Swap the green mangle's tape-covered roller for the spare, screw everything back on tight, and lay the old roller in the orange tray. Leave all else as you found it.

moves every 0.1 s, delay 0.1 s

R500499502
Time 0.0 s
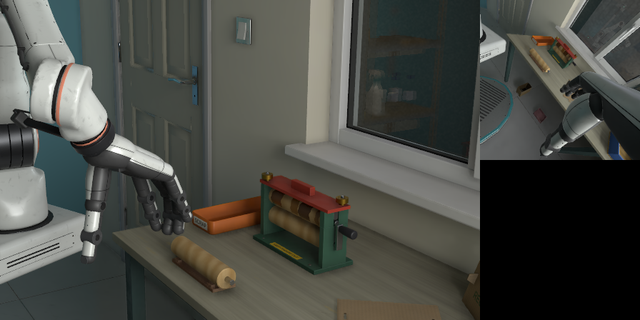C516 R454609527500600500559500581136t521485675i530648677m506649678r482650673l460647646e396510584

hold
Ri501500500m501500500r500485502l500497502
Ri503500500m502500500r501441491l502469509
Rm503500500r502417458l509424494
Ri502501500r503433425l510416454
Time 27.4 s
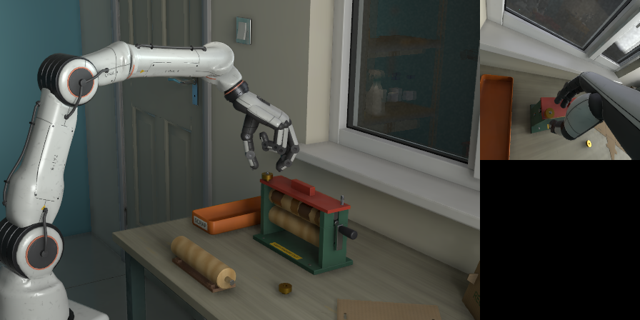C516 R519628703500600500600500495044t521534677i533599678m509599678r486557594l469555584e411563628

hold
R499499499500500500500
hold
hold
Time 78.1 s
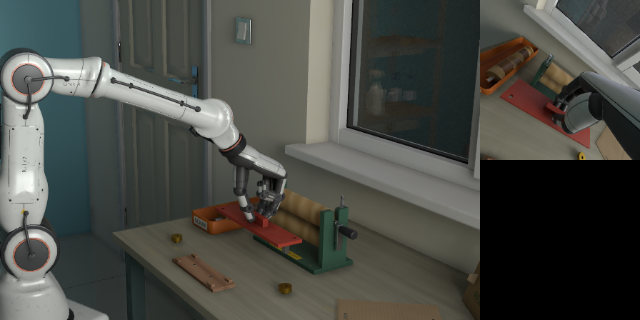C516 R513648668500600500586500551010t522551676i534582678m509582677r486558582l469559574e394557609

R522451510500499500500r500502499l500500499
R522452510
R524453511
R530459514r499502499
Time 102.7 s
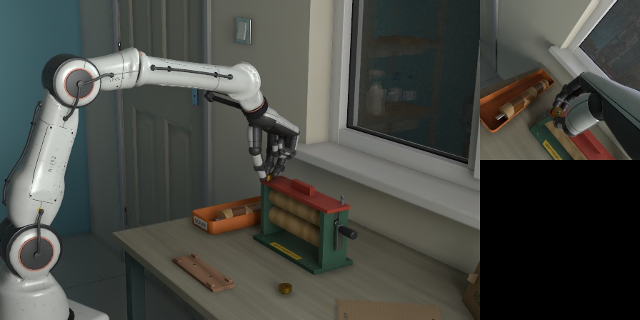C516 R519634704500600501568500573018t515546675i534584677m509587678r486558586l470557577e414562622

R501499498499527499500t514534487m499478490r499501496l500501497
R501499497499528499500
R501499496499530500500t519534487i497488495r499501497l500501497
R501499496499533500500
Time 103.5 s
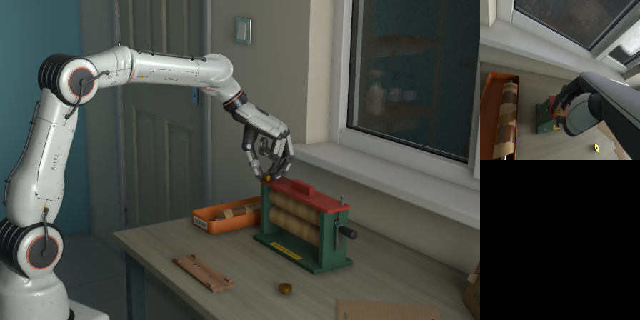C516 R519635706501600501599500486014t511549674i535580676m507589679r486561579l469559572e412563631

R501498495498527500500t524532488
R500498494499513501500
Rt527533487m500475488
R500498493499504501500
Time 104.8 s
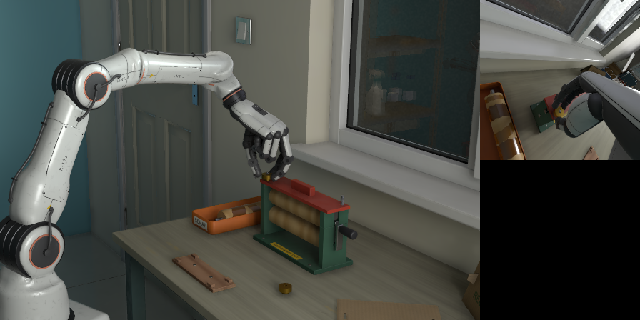C516 R519634706500600501593500463019t510546674i536581676m508593679r486561579l469559572e416566636

Rt508488502i499521502m501510499r500497509l501497508
Rt508491502i498521502m501505500r500498506l501498506
Rt506496501i497507501m501500500r500499504l501497505
Ri499498501r500497505l501498504
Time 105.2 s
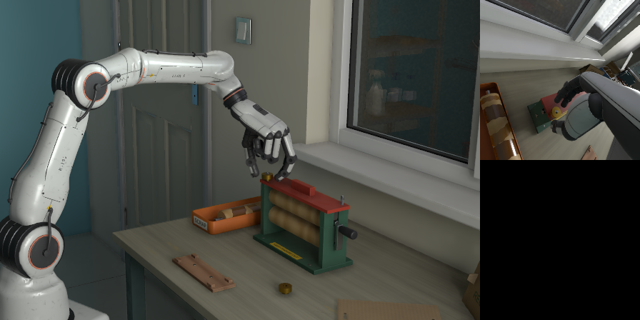C516 R519634704500600500593500462047t519534676i534603678m509601678r486558586l469556579e416566636

Ri500496500
R499494499r500499504l501500503
R500486499r500501502
R500480494500499500500t501500500r500501502l500501502
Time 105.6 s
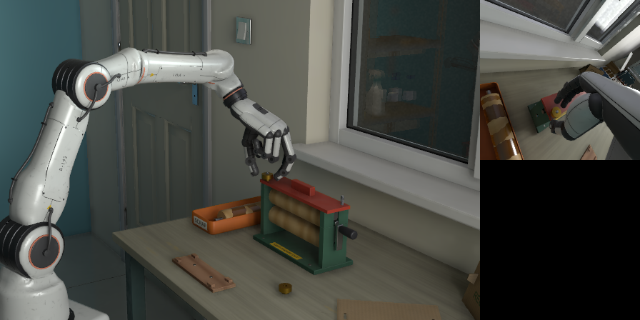C516 R519633704500600500593500462044t520534676i534599678m509600678r486556592l470555583e416566636

R501479485500497500500r500501502
R502485471500495500500
R504494458500493500500
R505502450500492500500
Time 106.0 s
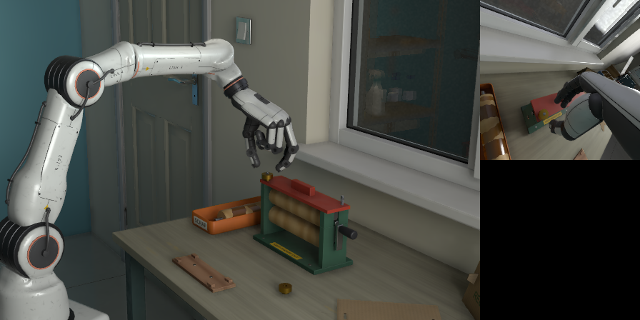C516 R520626695500600500595500468044t521534676i534599678m509600678r486557594l470555585e413564631

R504508451500492500500
R504515453500493500500
R503520455500493500500
R503525456500493499500
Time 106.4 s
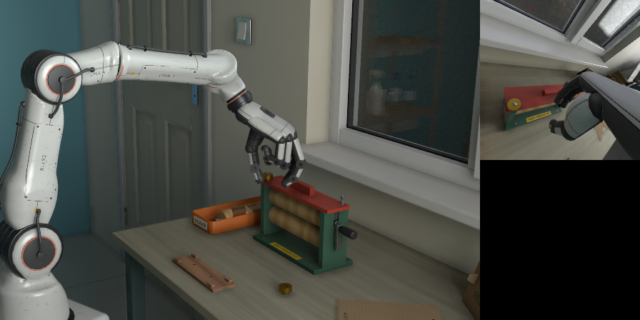C516 R522631674500600500598500479044t521534676i534599678m509600678r486557594l470555585e405559618

R503526458500494499500
R504528459500494500500
R504528460500494500500
R503528460499494499500
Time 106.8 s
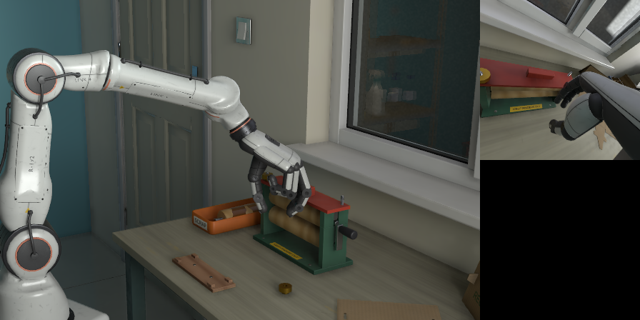C516 R523644655499600501600501490044t521534676i534599678m509600678r486557594l470555585e399558612

R503528459499494499500
R503529460500494499500
R504530458500493499500
R503527461500494500500
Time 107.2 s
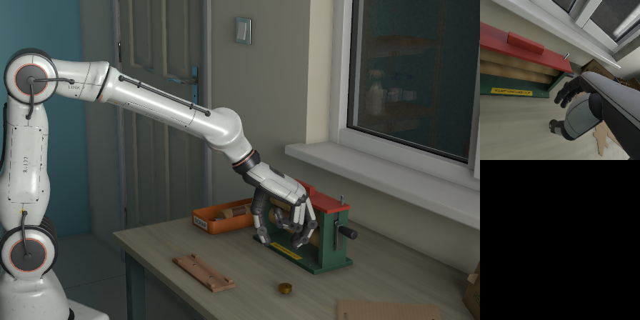C516 R525657638500600500600500501044t521534676i534599678m509600678r486557594l470555585e397558610

R503525464499495500500
R502520472499496499500
R501514480500497499500
R501507489500498499500
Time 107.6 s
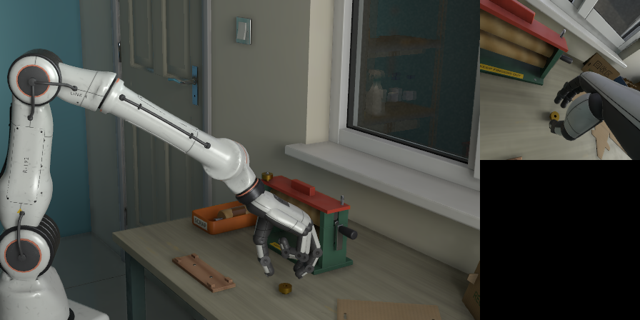C516 R526667623500600500600500509044t521534676i534599678m509600678r486557594l470555585e400558608

hold
R499500499499500500500
hold
Rm500499499
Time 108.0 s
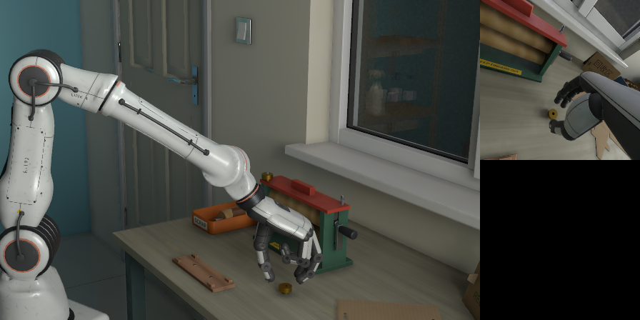C516 R526668621500600500600500510044t521534676i534599678m509600678r486557594l470555585e401558608

R500503501t500504500i500495500m500494499
R500509501m500495500
R500512500t500504500i500495500m500496500
R500511500t500503500i500495500m500496500
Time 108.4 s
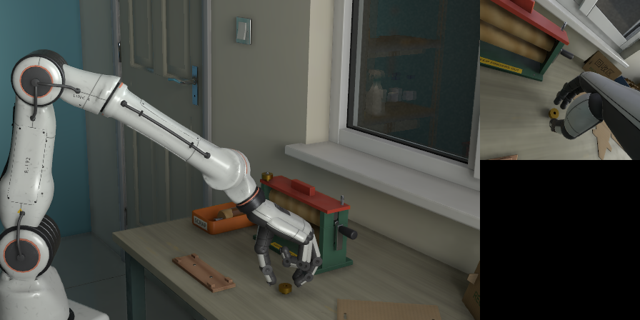C516 R526671622500600500600500510036t521538676i534595678m509595678r486557594l470555585e402558608

R500508500500500500500t500503500i500495500m500495500
R499506501t500503500i500495500
Rt500504500i500495500m500495500
R500500500t500504500i500495500m500495500
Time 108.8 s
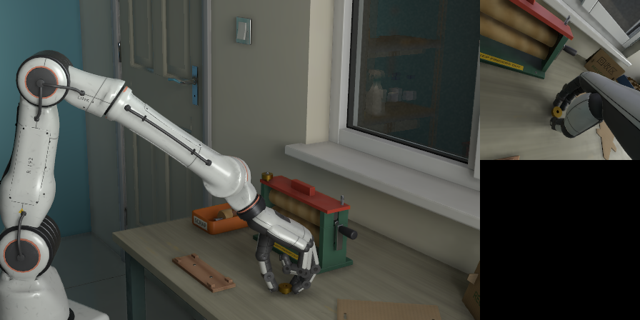C516 R526675622500600500600500510027t522541676i534589678m509590678r486557594l470555585e405559608

Rt500504500i500495500m500495500
Rt500499500i499495500m500501500
Rt500508498i499497499m500497498r500500499l500500499
Rt502520494i498493497m499492496r500500496l501501497
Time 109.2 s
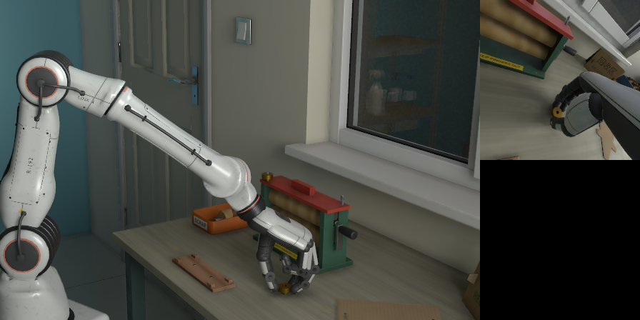C516 R526674622500600500600500510023t521541677i534584679m509587678r486557594l470555585e405559608

Rt502523493i498491496m499490496l501501496
Rr500500496l501501496
R500493500t502520494i498489496m500489496r500500496l501501496
R500482501500499500500r500500496
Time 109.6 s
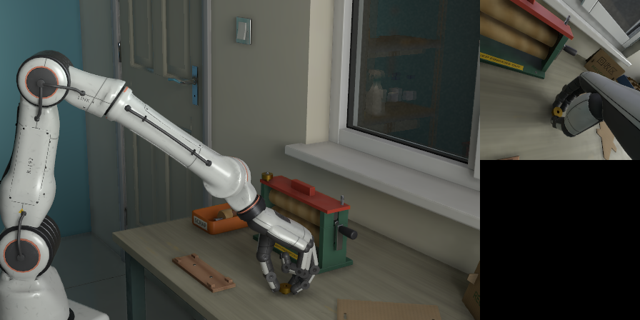C516 R526674622500600500600500510019t521545676i534584678m508586677r486557589l470557580e405559608

R505471505500496500500t503523493i498489496m500488495r500501496l500501497
R511465512500492500500t503525492i498488496r499501496l500500497
R516459517500488500500t503526492i498487496m499487495r499501496l500501497
R519455520500485500500t504528490m499486494r499501496l500501497
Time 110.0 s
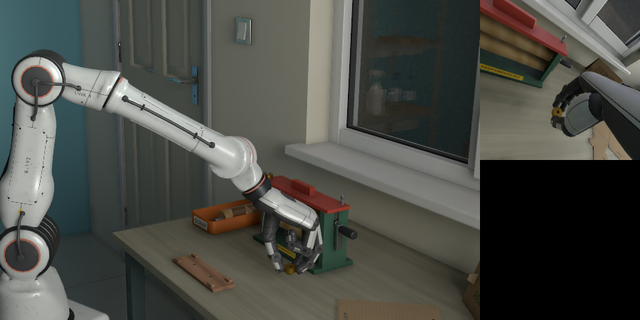C516 R530662625500600499598500518019t521545676i534584678m509586678r486558584l470558576e402558608

R520453521501484501500t504529490i497486495m499485494l500501497
R521453522501484501500r500502498l500501498
R522455523501483500500r500502499
R523459524501482500500r500502499
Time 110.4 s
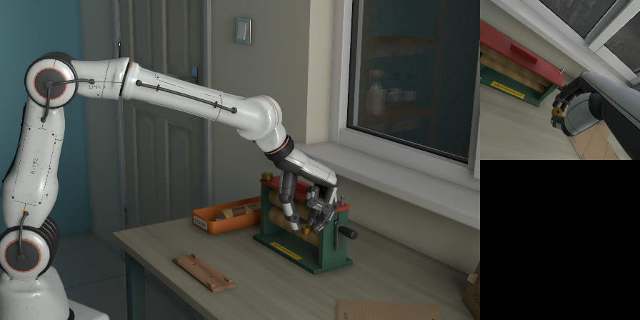C516 R539641634500600499591501542018t521545676i534584678m508586678r486559580l469559572e408559609

R524467524501482500500
R525475525501482500500
R525484526501481500500
R524489525501481500500
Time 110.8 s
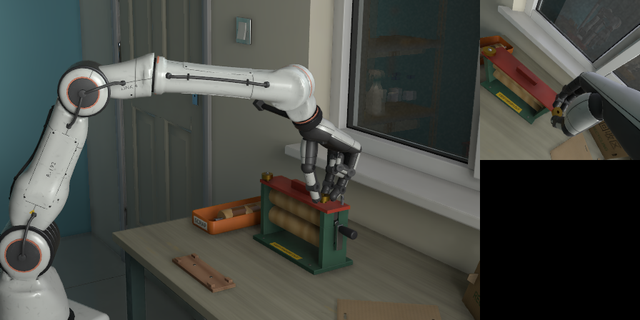C516 R551627647500600499573501568018t521545676i534584678m508586678r486560579l469559572e428566611

R523491524501483500500
R521492522502484500500
R515499516502488500500
R509509508501494499500
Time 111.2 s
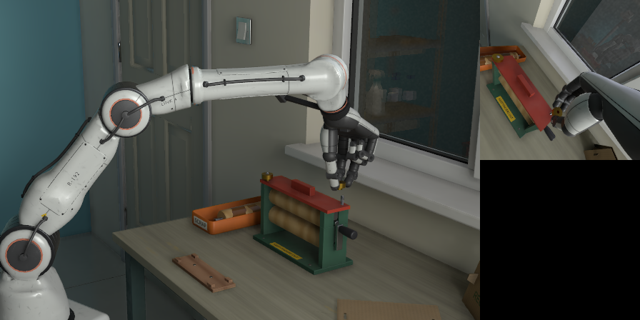C516 R560624655500600499556501583018t521545676i534584678m508586678r486561579l469559572e442575614

R503511503501498499500
hold
hold
hold
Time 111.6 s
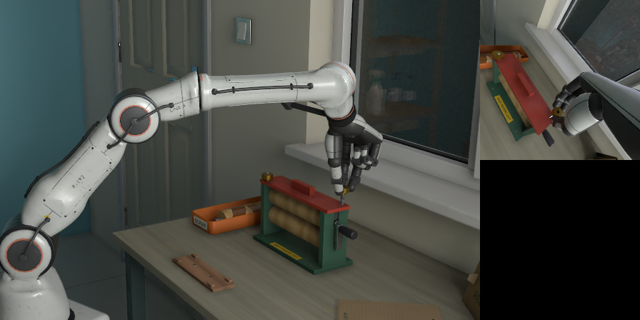C516 R561628657500600500553500585018t521545676i534584678m508586678r486561579l469559572e447578614

R499499500500500500500
hold
R498500500
R498501500
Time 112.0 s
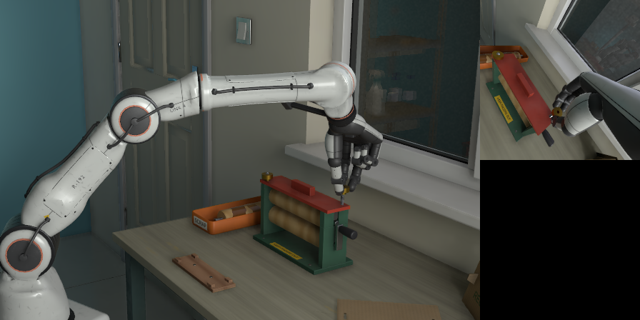C516 R561628657500600500553500585018t521545676i534584678m508586678r486561579l469559572e447578614

R498503500
R498505500
R498506500
R499507500
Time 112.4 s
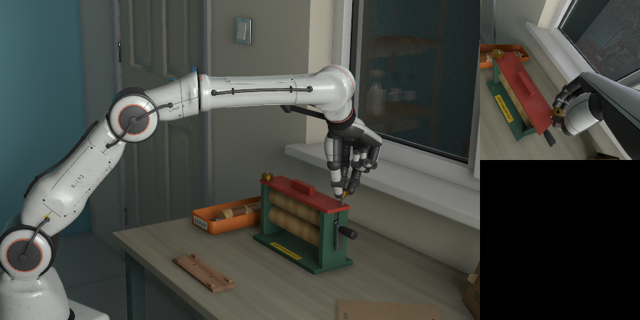C516 R561630657500600500553500585018t521545676i534584678m508586678r486561579l469559572e446578614

R499508500
R498508500500503500500
R499504500500515500500
R499500500500527500500
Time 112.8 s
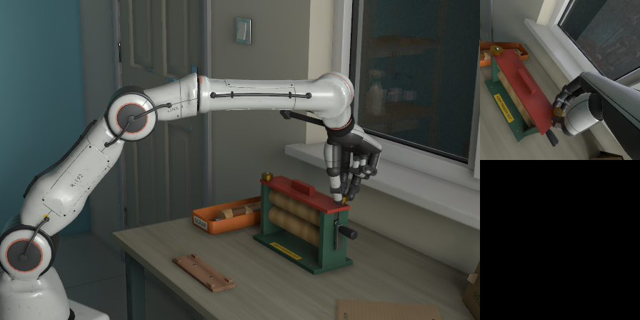C516 R561633657500600500557500582018t521545676i534584678m508585678r486561579l469559572e445577614

R499501500499533500500
R499501500499532499500
R499500500499530499500
R499500500499529499500
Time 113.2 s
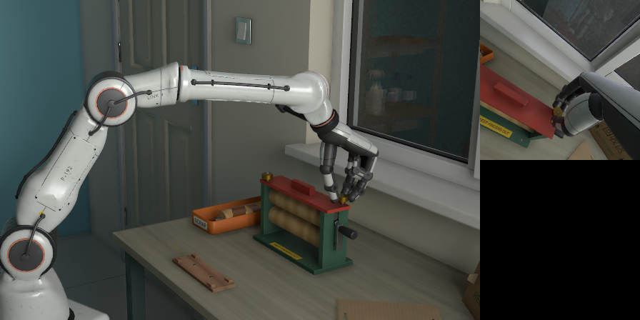C516 R561633657500600500588500547018t521545676i534584678m508585678r486561579l469559572e435570616

R499501500499529499500
R499501500499530500500
R499500500499529500500
R499501500498533500500
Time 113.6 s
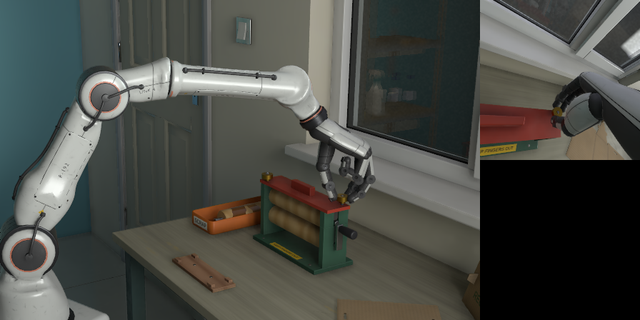C516 R561633657500600501600500504018t521545676i534584678m508585677r486561579l469559572e430568619

R499501500498536500500
R500500500499530500500
R499500500499516500500
hold
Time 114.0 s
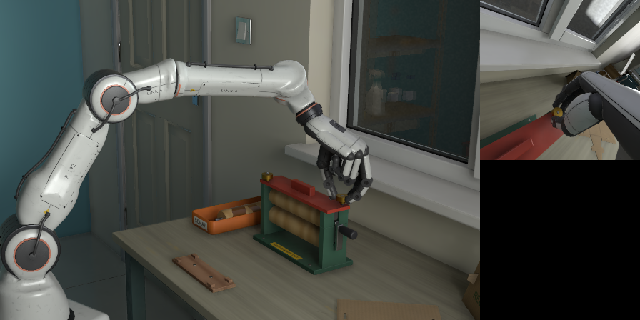C516 R561633657501600501592500460018t521545676i534583678m508585677r486561579l469559572e433570625

hold
R508500499500498501500t502523493i498489496m500489495
R516499500500496500500t501509498i499496499m500496498
R521499503500493499500t501502500i500502501m500501501
